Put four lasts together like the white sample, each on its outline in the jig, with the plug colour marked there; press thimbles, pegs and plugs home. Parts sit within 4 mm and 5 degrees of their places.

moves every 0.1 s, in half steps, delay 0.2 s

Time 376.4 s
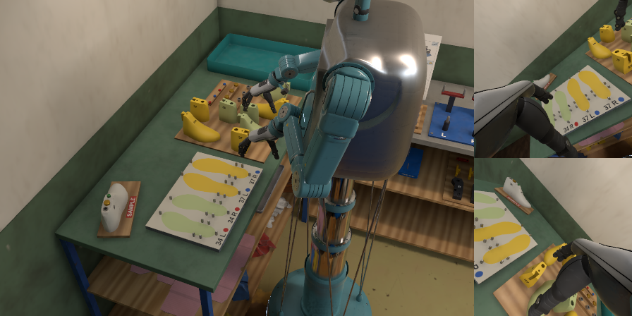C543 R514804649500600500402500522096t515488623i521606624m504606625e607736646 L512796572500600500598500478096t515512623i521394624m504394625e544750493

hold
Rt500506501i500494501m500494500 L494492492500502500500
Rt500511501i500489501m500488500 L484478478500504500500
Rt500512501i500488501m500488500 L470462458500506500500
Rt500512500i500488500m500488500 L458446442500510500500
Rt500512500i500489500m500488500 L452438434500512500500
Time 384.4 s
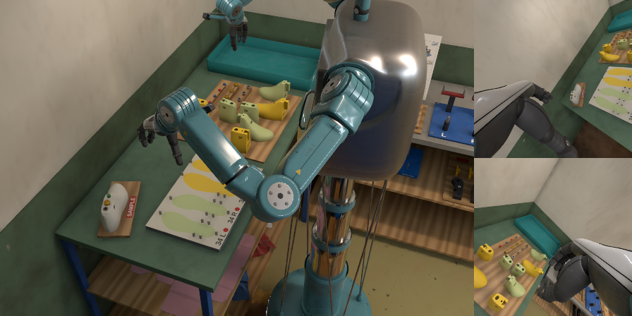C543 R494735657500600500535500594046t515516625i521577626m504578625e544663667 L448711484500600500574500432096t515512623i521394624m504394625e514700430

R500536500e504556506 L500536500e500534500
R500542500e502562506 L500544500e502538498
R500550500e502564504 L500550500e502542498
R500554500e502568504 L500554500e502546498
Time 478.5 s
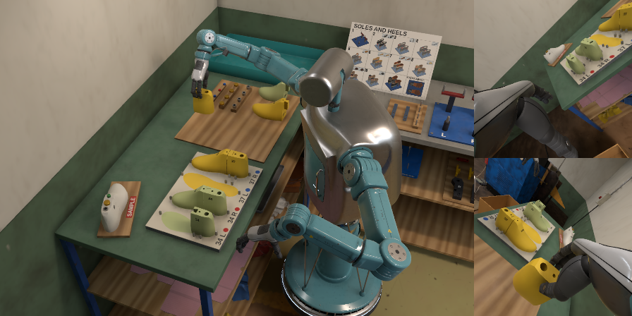C543 R456805679500600501459501409034t515522624i522571626m504571625e524788714 L509816484500600500596500472096t515512623i521394624m504394625e597792457

R531500388
R529500390
R529500390
R531498390498498498500
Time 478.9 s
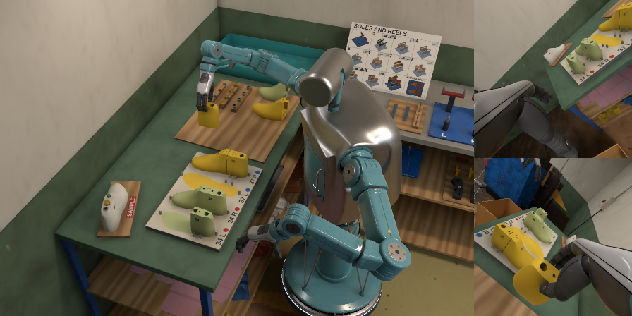C543 R462805655500600501460501409034t515522624i522571626m504571625e521791712 L509816484500600500596500472096t515512623i521394624m504394625e597792457

R531498390e450512456
R531500390
R531498390
R531498390
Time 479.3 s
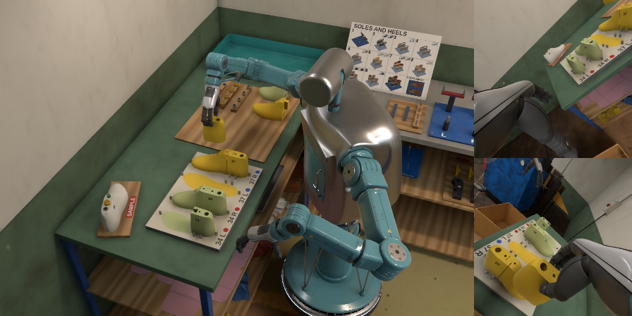C543 R469806632501600501460501408034t515522624i522571626m504571625e511795703 L509816484500600500596500472096t515512623i521394624m504394625e597792457

R529500392
R531504392
R526524404
R520556426
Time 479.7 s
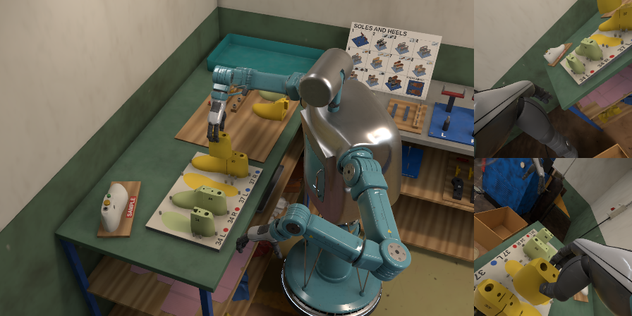C543 R475806609501600501460501408034t515522624i522571626m504571625e500796688 L509816484500600500596500472096t515512623i521394624m504394625e597792457

R512582456498498500500
R506596482
R502586496
R500562502
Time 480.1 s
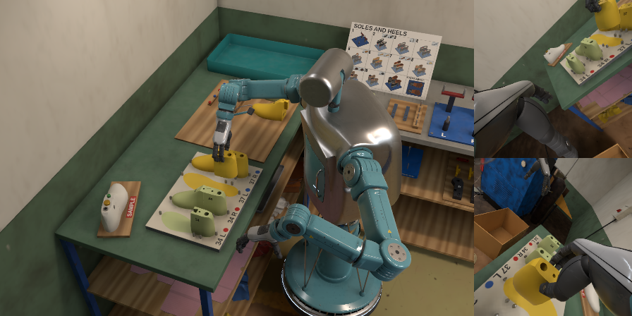C543 R479814593501600501461501408034t515522624i522571626m504571625e495802677 L509816484500600500596500472096t515512623i521394624m504394625e597792457

R500536502
R500516502
hold
R500498500
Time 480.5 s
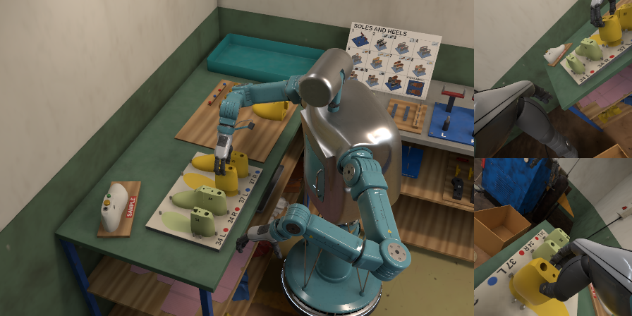C543 R480830592501600500461500408034t515522624i522571626m504571625e499810680 L509816484500600500596500472096t515512623i521394624m504394625e597792457

hold
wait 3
R500508500
R502518500498502502500
R502524502
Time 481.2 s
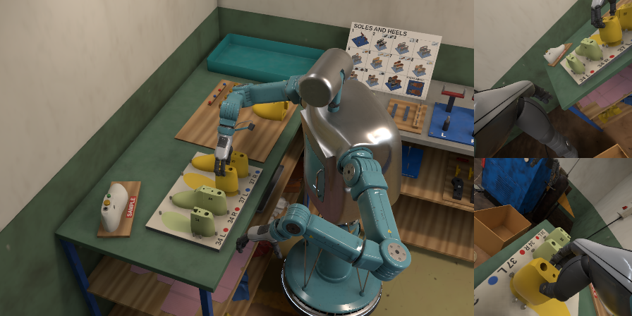C543 R480831592501600500461500408034t515522624i522571626m504571625e500810680 L509816484500600500596500472096t515512623i521394624m504394625e597792457

R502522502500500500500
R500516500
R500510500
R500504500
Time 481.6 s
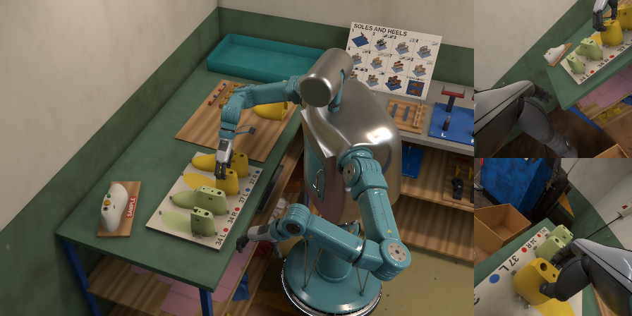C543 R480835592500600499461499408034t515522624i522571626m504571625e501812681 L509816484500600500596500472096t515512623i521394624m504394625e597792457

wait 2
R500500500t502520495i499486496m500493498
Rt499500500i500499500m500499500
Rt500499500i500501500m500501500
Rt500499500i500502500m500502500
Rt500499500i500502500m500502500
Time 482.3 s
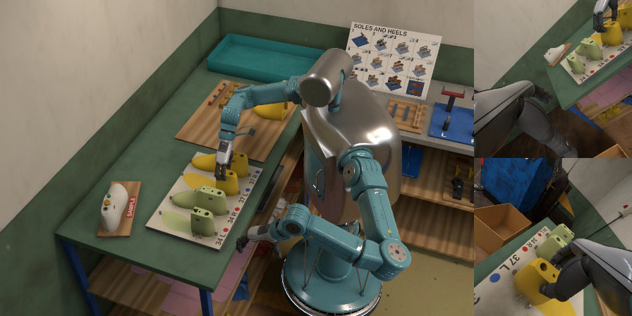C543 R480837592500600499461500408036t514521624i521571626m504572626e502813681 L509816484500600500596500472096t515512623i521394624m504394625e597792457

Rt500499500i500502500m500503500
Rt501496500i500504500m500504500
Rt501497500i500503500m500502500
Rt501499500i500501500
Rt500501500
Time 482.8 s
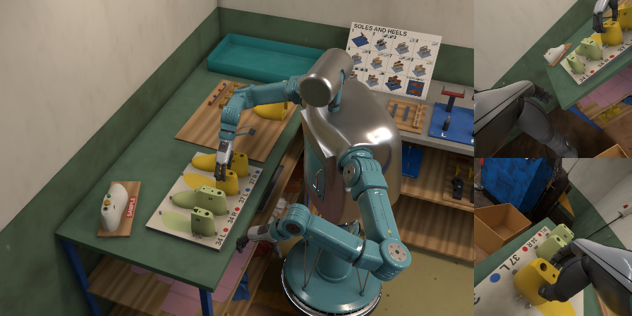C543 R480837592500600499461500408041t514518625i522574626m504575626e502813681 L509816484500600500596500472096t515512623i521394624m504394625e597792457

hold
Rt500501500
hold
Rm500499500
hold
R500488500
R500466500
R500438502
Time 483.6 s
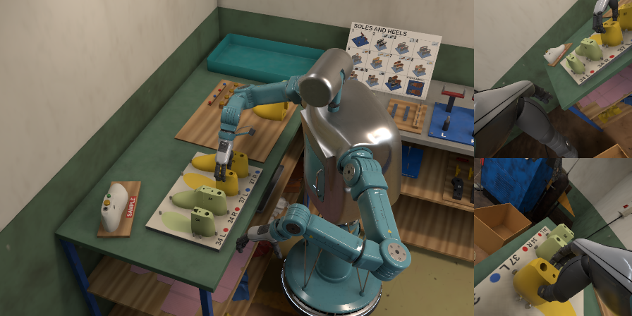C543 R480837592500600499461500408044t515517625i522576626m504576626e502813682 L509816484500600500596500472096t515512623i521394624m504394625e597792457

R502414504
R502418526t500495500i499505500m500505500
R504444562t500490500i499510500m500511500
R506470594t500485500i500515500m500515500
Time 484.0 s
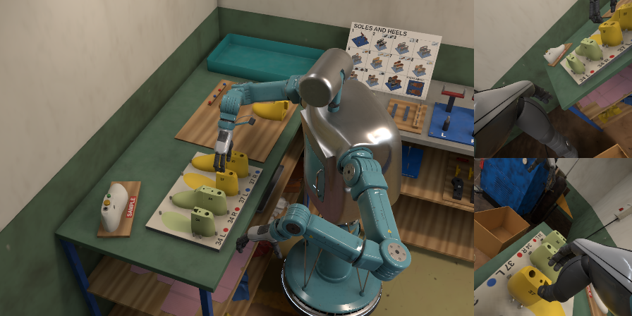C543 R480822593500600499461499408044t515517625i522576626m504576626e498807680 L509816484500600500596500472096t515512623i521394624m504394625e597792457

R507490610t500487500i500513500m500513500e562474602
R507498612i500508499
R507500614
R507500614
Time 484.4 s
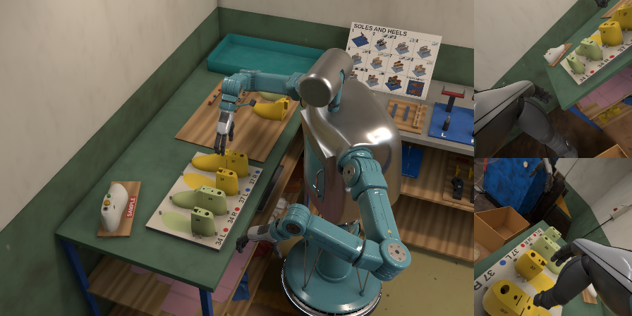C543 R481817610500600499461499408072t515504625i521591626m504590626e506801695 L509816485500600500596500471096t515512623i521394624m504394625e597792457

R507502614t500499500
R511502612
R513500612
R517498612e618380531
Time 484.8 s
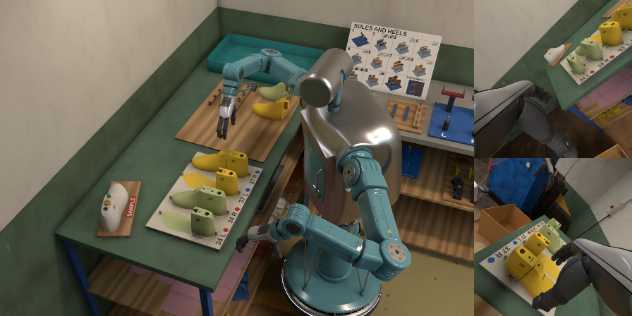C543 R483817637500600499461499408079t515500625i521594625m504594626e527791715 L509816485500600500596500471096t515512623i521394624m504394625e597792457

R521500612500502500500
R525500612
R531500610
R535500608502500500500
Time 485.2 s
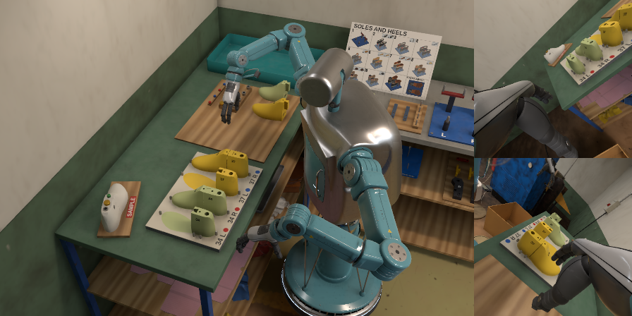C543 R487817661500600499460499408079t515499625i521594625m504594626e552767722 L509816484500600500596500472096t515512623i521394624m504394625e597792457

R539500608
R544500606
R546500602
R550502600502500498500
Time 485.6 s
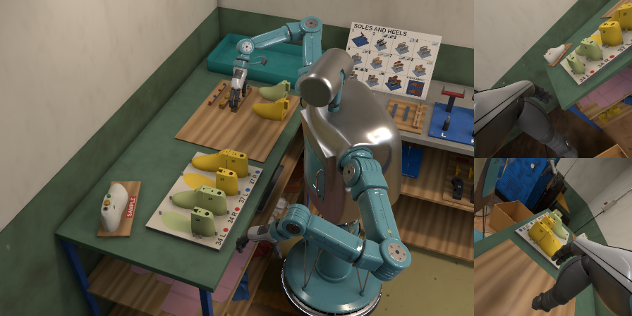C543 R495817684499600499459498409079t515499625i521594625m504594626e569760721 L509816484500600500596500472096t515512623i521394624m504394625e597792457

R554502600
R560500598
R562500596
R564502594
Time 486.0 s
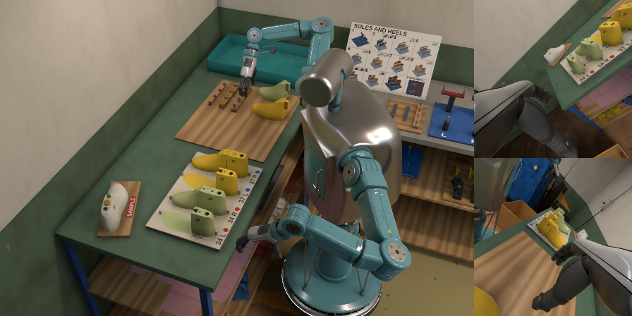C543 R504817703499600499459498409079t515499625i521594625m504594626e581760719 L509816484500600500596500472096t515512623i521394624m504394625e597792457

R566502592
R568500590
R568500590502500498500
R566508590e498504502
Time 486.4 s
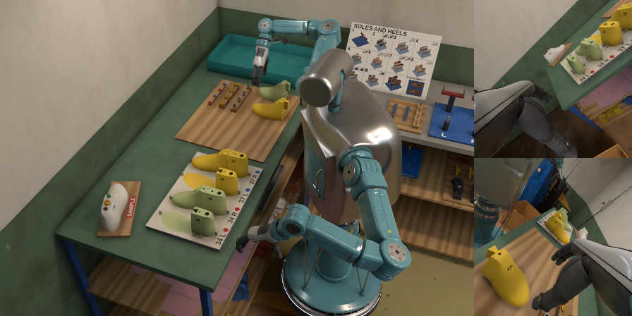C543 R520817725499600499459498409079t515499625i521594625m504594626e588762717 L509816484500600500596500472096t515512623i521394624m504394625e597792457

R564520588
R554536572
R536556550
R520560528
